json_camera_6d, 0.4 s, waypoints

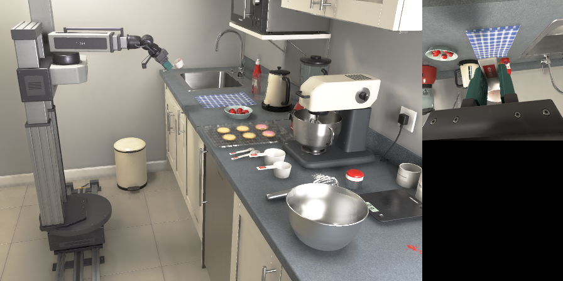R -243 -420 2291, 57 61 55, -42 -36 83, 21. Base. Camera 1658, 2 -92 -39
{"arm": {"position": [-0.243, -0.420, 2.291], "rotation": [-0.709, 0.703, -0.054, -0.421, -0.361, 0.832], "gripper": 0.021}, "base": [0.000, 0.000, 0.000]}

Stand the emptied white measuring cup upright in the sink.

{"arm": {"position": [-0.243, -0.420, 2.291], "rotation": [-0.709, 0.703, -0.054, -0.421, -0.361, 0.832], "gripper": 0.000}, "base": [-0.002, 0.106, -0.001]}
